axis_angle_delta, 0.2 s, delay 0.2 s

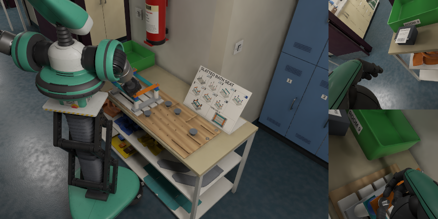R 490 -5 147, -3 -3 -100, 99 -14 -3, 9, tips 17 29 107, 18 64 108, 7 44 67, -10 41 59, -22 41 53. L 329 378 331, 0 0 -100, -100 -1 0, 96, tips 15 12 123, 21 -106 124, 4 -106 125, -13 -107 122, -28 -104 102. Base. Camera -1022 -634 1220, 75 13 -65, 18 -98 2

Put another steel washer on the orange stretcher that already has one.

right position: 0.0 0.0 0.0; rotation: -1.00 0.04 0.09 0.1; gripper: 1.0; thumb: 0.0 -0.1 0.0; index: 0.0 0.1 0.0; middle: 0.0 0.0 0.0; ring: 0.0 0.0 0.0; little: 0.0 0.0 0.0
left position: 0.0 0.0 0.0
base: 0.0 0.0 0.0
